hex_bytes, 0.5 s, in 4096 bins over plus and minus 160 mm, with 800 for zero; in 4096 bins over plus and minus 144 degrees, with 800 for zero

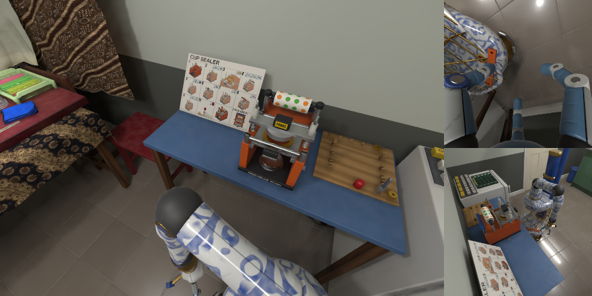R -96 931 171, 12 99 -5, -10 6 99, 86, tips 0 -51 147, 44 25 147, -45 25 147. Base. Camera 1414, 0 72 69, 100 0 0

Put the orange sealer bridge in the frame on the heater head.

6AE5B6C8D8017FF788655800800800800800800800800800800800800
